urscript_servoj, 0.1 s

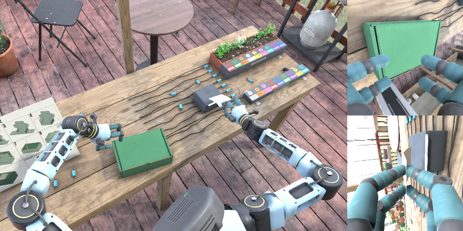R joints 50 94 -64 112 -157 17 69, 579 -433 170, 93 4 -36, -36 -2 -93, 0, tips 19 -4 129, 19 6 130, -19 6 130, -19 -4 130. L joints 106 40 -108 81 -47 64 -62, 551 98 173, 1 -57 -82, -4 -82 57, 39, tips 19 28 112, 19 -28 112, -19 -28 112, -19 27 112. Torso joints 632. Base. Camera -27 134 1171, 51 -25 -82, -35 -93 7
servoj([0.8656, 1.6407, -1.1131, 1.9556, -2.7388, 0.2970, 1.2016]) # right
rq_move(255) # right
set_thumb([0.019, -0.004, 0.129]) # right
set_index([0.019, 0.006, 0.130]) # right
set_middle([-0.019, 0.006, 0.130]) # right
set_ring([-0.019, -0.004, 0.130]) # right
servoj([1.8506, 0.7013, -1.8770, 1.4123, -0.8284, 1.1210, -1.0799]) # left
rq_move(166) # left
set_thumb([0.019, 0.028, 0.112]) # left
set_index([0.019, -0.028, 0.112]) # left
set_middle([-0.019, -0.028, 0.112]) # left
set_ring([-0.019, 0.027, 0.112]) # left
set_torso([0.632])
set_base([0.000, 0.000, 0.0000])

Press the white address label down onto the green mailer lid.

servoj([0.8784, 1.6051, -1.0876, 2.0790, -2.7089, 0.4742, 1.1948]) # right
set_thumb([0.019, 0.015, 0.118]) # right
set_index([0.019, -0.025, 0.107]) # right
set_middle([-0.019, -0.025, 0.107]) # right
set_ring([-0.019, 0.028, 0.107]) # right
servoj([1.8361, 0.6514, -1.8728, 1.3650, -0.8343, 1.1209, -1.0967]) # left
set_thumb([0.019, 0.027, 0.112]) # left
